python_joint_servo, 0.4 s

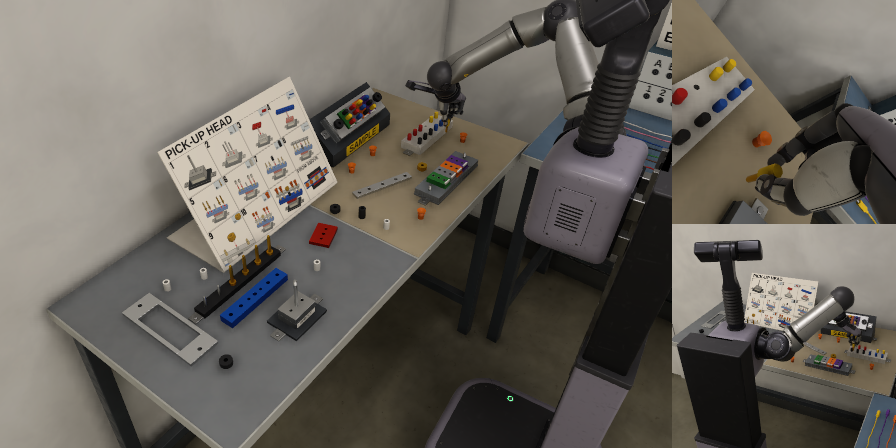R joints 140 43 14 102 90 76 -46, 463 -369 961, 0 0 -100, -9 -100 0, 2, tips 13 28 104, 13 48 105, 5 38 55, -8 35 49. Torso joints 785. Base. Camera -48 1016 1833, 40 -64 -65, -85 -53 0
arm.servo_j([2.450, 0.753, 0.246, 1.788, 1.573, 1.320, -0.806])
arm.gripper.move(0.002)
arm.move_thumb(0.013, 0.028, 0.104)
arm.move_index(0.013, 0.048, 0.105)
arm.move_middle(0.005, 0.038, 0.055)
arm.move_ring(-0.008, 0.035, 0.049)
torso.move(0.785)
base.move(0.000, 0.000, 0.000)

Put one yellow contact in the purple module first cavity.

arm.servo_j([2.565, 0.757, 0.214, 2.163, 1.546, 1.364, -0.510])
arm.gripper.move(0.000)
arm.move_thumb(0.014, 0.035, 0.102)
arm.move_index(0.014, 0.042, 0.103)
arm.move_middle(0.005, 0.038, 0.054)
